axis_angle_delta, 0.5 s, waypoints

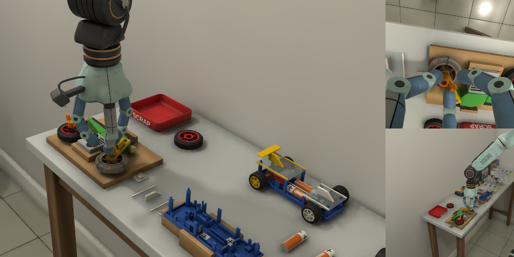R 387 152 849, 0 0 -100, 24 97 0, 23, tips 0 -19 147, 17 10 147, -17 9 146. Base. Camera 46 -570 1325, 51 70 -49, 82 -57 5

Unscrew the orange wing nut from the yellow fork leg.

position: -0.1 -1.0 0.0; rotation: 0.00 0.00 1.00 64.3; gripper: 2.2; thumb: 0.0 0.0 -0.1; index: 0.0 0.0 -0.1; middle: 0.1 0.0 0.0
base: 0.0 0.0 0.0
